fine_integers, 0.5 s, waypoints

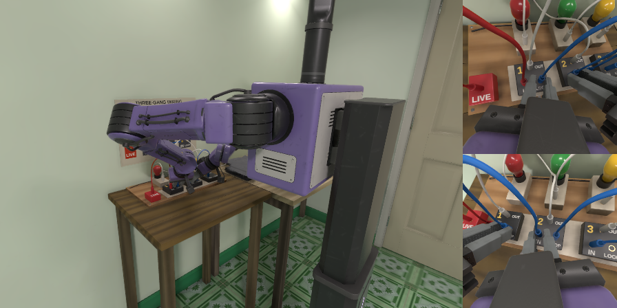R 583 -40 59, 69 19 -70, 27 -96 0, 18. L 590 44 59, 64 -30 -71, -41 -91 1, 18. Base. Camera -232 648 498, 62 -73 -29, -75 -66 3
58266,-3984,5862,-27784,-3746,-11616,1774,58966,4375,5928,26947,-5754,11087,1773,0,0,0

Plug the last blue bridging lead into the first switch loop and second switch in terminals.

52843,-5934,10920,-27777,-3728,-11628,5774,53998,7302,10943,26959,-5739,10990,5773,11,0,3
